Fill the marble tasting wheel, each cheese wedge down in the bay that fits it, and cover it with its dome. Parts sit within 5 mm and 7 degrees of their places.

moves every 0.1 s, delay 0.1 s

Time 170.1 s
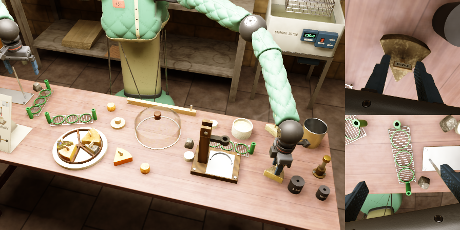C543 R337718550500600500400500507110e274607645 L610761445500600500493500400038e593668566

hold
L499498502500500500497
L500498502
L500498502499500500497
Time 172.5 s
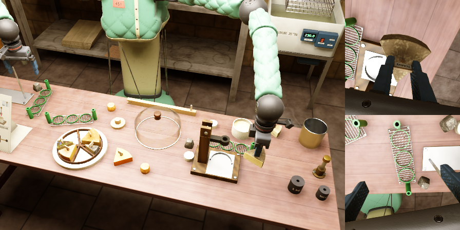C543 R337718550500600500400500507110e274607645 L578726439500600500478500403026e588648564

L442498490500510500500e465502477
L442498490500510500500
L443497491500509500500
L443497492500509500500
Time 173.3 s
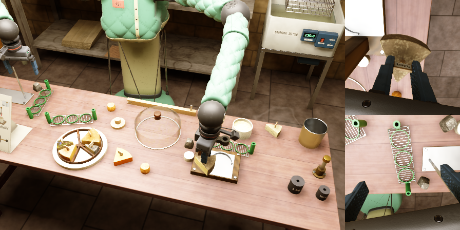C543 R337718550500600500400500507110e274607646 L529726432500600500451500413026e567646552

L443498502500510500500
L443497505500510500500
L443498507500510500500
L443498509500509500500
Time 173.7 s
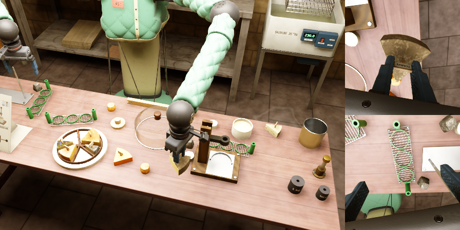C543 R337718550500600500400500507110e274607646 L505726433500600500440500420026e556644548

L444498511500509501500
L444498513500510501500
L445498515500510500500
L445498517500509500500
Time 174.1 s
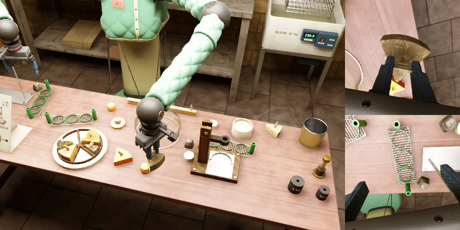C543 R337718550500600500400500507110e274607646 L482726438500600500429500429026e546643545

L446498519500509500500e468502492
L448498521499509501500e470501492
L447497523500510501500e469501493
L448497524500510500500
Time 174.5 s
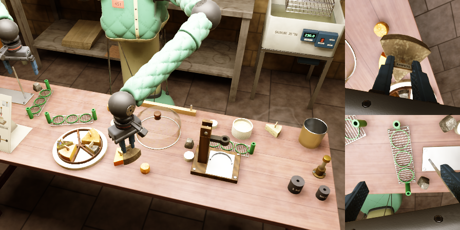C543 R337718550500600500400500507110e274606645 L459726446500600500420500440026e537641543

L449497524500509500500
L448498525500509500500
L448499525500510500500
L448500525500510500500
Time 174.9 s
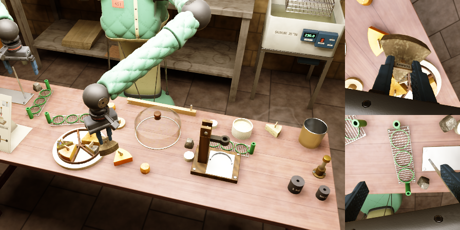C543 R337718550500600500400500507110e274606645 L437726456500600500413500451026e527640542

L449504524500509501500
L451508524500509501500
L459516520500508500500
L465523518500505500500
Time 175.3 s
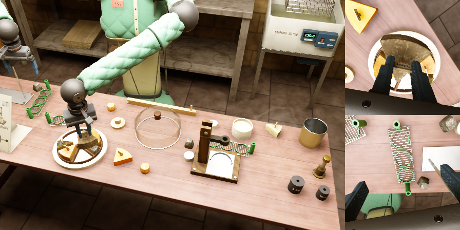C543 R337718550500600500400500507110e274606645 L417730465500600500407500463026e515642540

L478528512500502500500e472521496
L488530507
L497526503
L500520502
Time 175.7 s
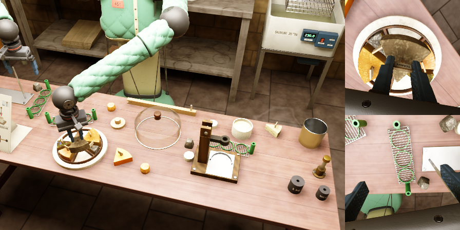C543 R337718550500600500400500507110e274606645 L410743468500600500407500465026e509648539

L501511500
hold
hold
hold
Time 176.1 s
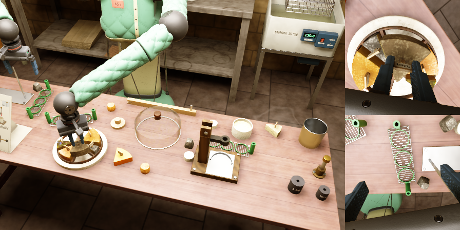C543 R337718550500600500400500507110e274606645 L410746468500600500407500464026e508650539

hold
hold
hold
L502497501
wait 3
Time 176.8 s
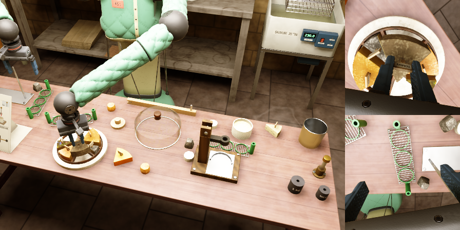C543 R337718550500600500400500507110e274606645 L410746468500600500407500464026e509650539

L502507502
L502515502
L502520502500501500500
L501517500
L501513501
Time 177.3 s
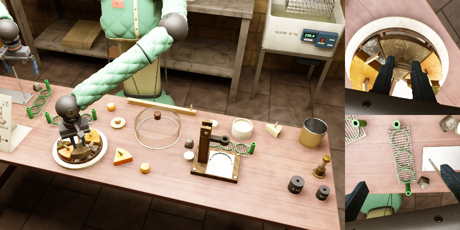C543 R337718550500600500400500507110e274606645 L410753468500600500406500465026e508654538

L501509502
hold
L501499501
hold
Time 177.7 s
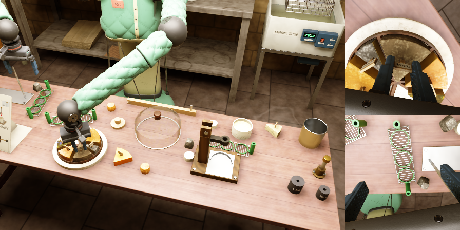C543 R337718550500600500400500507110e274606645 L410757469500600500406500465026e508656538

hold
L501499501499500500518
hold
hold
hold
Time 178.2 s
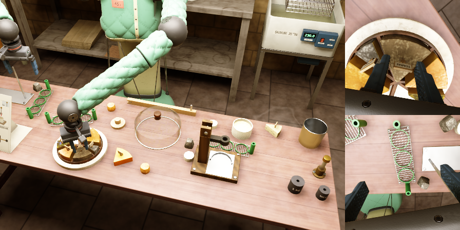C543 R337718550500600500400500507110e274606645 L410757469500600500406500465044e508656538

L500493501
L501485501
L501474501
L502465501
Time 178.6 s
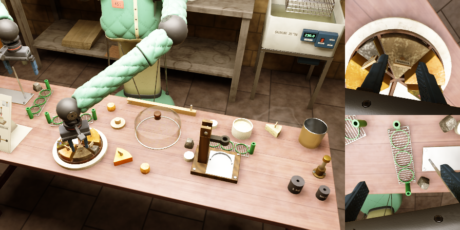C543 R337718550500600500400500507110e274606645 L410752469500600500406500465044e509653538

L509462500500505500500
L521467500500514500500
L534476500501524500500
L544483499501530500500e531499502
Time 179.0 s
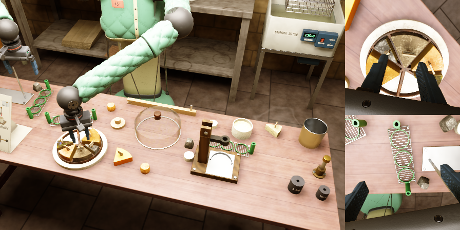C543 R337718550500600500400500507110e274606645 L418739468500600500401500483044e517646540

L549492500500533500500e535502503
L550497499500534500500
L549502499500534500500
L546506499500532500500
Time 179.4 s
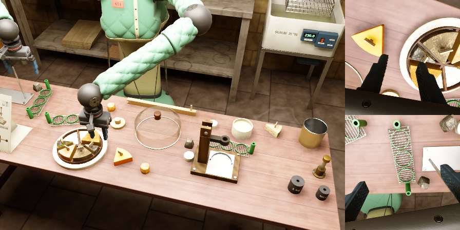C543 R337718550500600500400500507110e274606645 L438738467500600500405500531044e535646542

L539511500500528500500
L530515500500521500500
L519517501500513500500
L510515500500506500500
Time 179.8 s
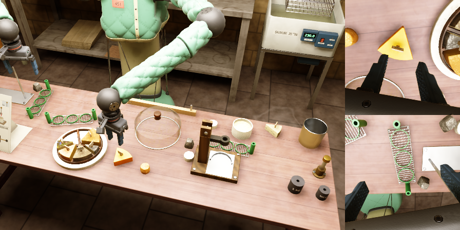C543 R337718550500600500400500507110e274606645 L450744467500600500419500559044e545650544

L504510501
L501504501
hold
hold
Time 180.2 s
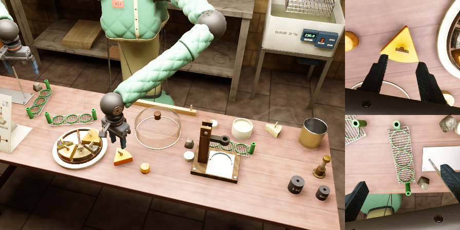C543 R337718550500600500400500507110e274606645 L451747467500600500420500560044e546652543

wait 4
L500498501
hold
hold
hold
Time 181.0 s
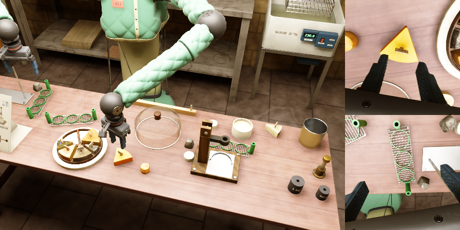C543 R337718550500600500400500507110e274606645 L451747467500600500420500560044e546652543

L502511501
L502524501e489518495
L502532501e487522494
L501529501e488521495
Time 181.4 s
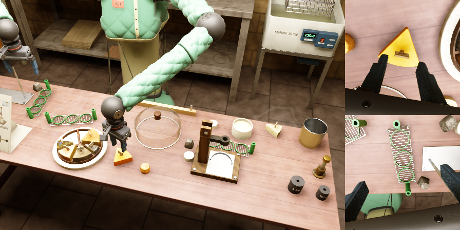C543 R337718550500600500400500507110e274606645 L451755467500600500420500560044e544656543

L501523502
L501513501
L500504501
hold
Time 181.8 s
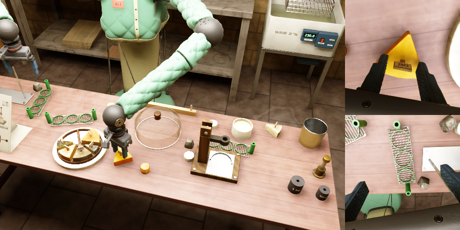C543 R337718550500600500400500507110e274607645 L451762467500600500420500560044e544660542

hold
hold
L501499501500500500497
hold
L501498501500500500497
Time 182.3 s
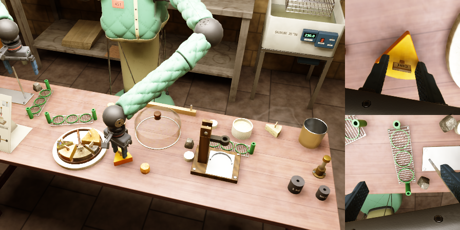C543 R337718550500600500400500507110e274607645 L451762467500600500420500560041e543660542

hold
L501498501500500500497
hold
L501499501500500500497
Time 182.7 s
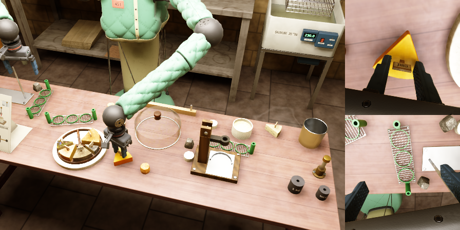C543 R337718550500600500400500507110e274607645 L451762467500600500420500560035e543660542

hold
L501498501500500500497
hold
L501498500500500500497
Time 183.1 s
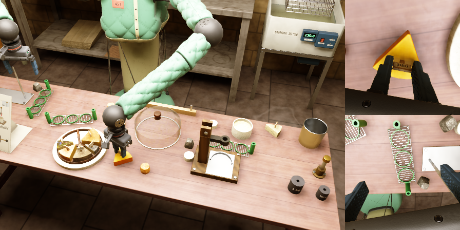C543 R337718550500600500400500507110e274607645 L451762467500600500420500560029e543660542

hold
L501499501499500500497
hold
L501494501
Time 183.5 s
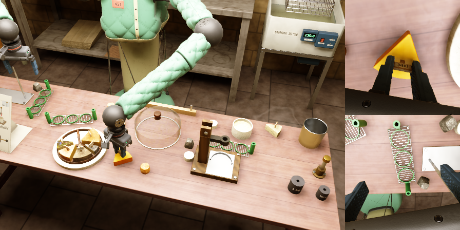C543 R337718550500600500400500507110e274607645 L451762467500600500420500560026e543659542

L501485501500500500496
L501470501500500500508
L501458501
L498450502
